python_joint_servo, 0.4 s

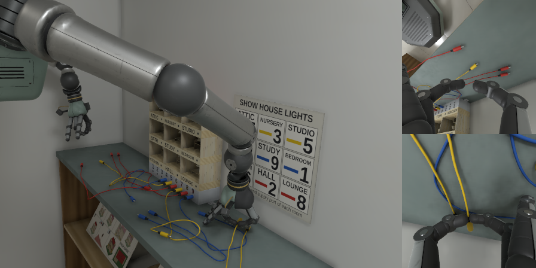R joints 64 45 -93 73 -49 -6 -13, 596 -299 20, 19 18 -97, -59 81 3, 1, tips 0 -10 129, 23 91 138, 0 8 131, -23 93 137. L joints 85 100 -113 116 -51 -4 -28, 347 475 131, 19 -17 -97, 64 77 0, 12, tips 0 15 129, 23 -102 129, 0 -14 131, -23 -103 129. Torso joints 873. Base. Camera -3 -1067 542, 50 83 -25, 86 -51 4
right.servo_j([1.109, 0.794, -1.619, 1.267, -0.856, -0.106, -0.229])
right.gripper.move(0.001)
right.move_thumb(0.000, -0.010, 0.129)
right.move_index(0.023, 0.091, 0.138)
right.move_middle(0.000, 0.008, 0.131)
right.move_ring(-0.023, 0.093, 0.137)
left.servo_j([1.475, 1.742, -1.970, 2.022, -0.882, -0.069, -0.497])
left.gripper.move(0.012)
left.move_thumb(0.000, 0.015, 0.129)
left.move_index(0.023, -0.102, 0.129)
left.move_middle(0.000, -0.014, 0.131)
left.move_ring(-0.023, -0.103, 0.129)
torso.move(0.873)
base.move(0.000, 0.000, 0.000)

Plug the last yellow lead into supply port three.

right.servo_j([1.086, 0.858, -1.601, 1.348, -0.793, -0.113, -0.236])
right.gripper.move(0.000)
right.move_thumb(0.000, -0.008, 0.127)
right.move_index(0.023, 0.095, 0.136)
right.move_middle(0.000, 0.005, 0.129)
right.move_ring(-0.023, 0.090, 0.138)
left.servo_j([1.475, 1.743, -1.970, 2.023, -0.881, -0.070, -0.498])
left.move_index(0.023, -0.103, 0.130)
left.move_middle(0.000, -0.015, 0.131)
